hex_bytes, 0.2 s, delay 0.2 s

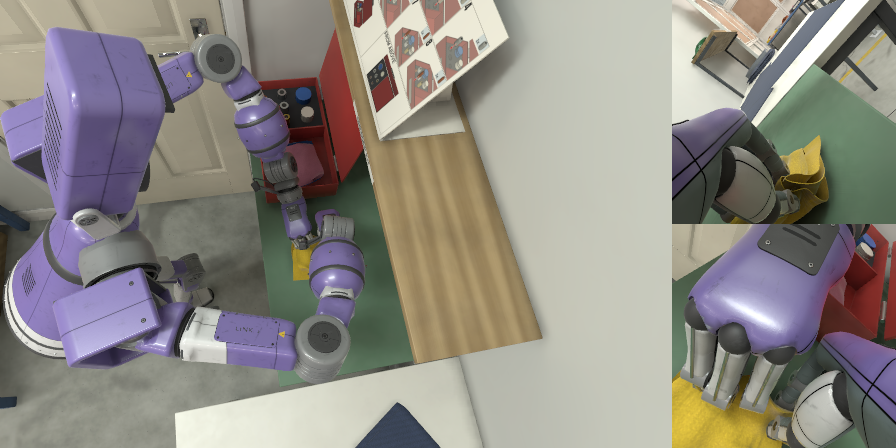R 85 1072 365, 12 97 -22, -18 24 95, 0, tips 16 37 124, 21 51 126, 4 48 126, -12 47 122. L 21 1072 353, 30 93 -21, -18 27 95, 0, tips 15 -39 124, 19 -55 123, 5 -51 126, -13 -49 121. Base. Camera 1113, 10 93 36, 99 -11 0

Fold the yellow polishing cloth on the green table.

7F580B8107E67F3806FFF8008008008008008008008008008008008007FF805809800800800FFF800800800800800800800800800800800800800800800
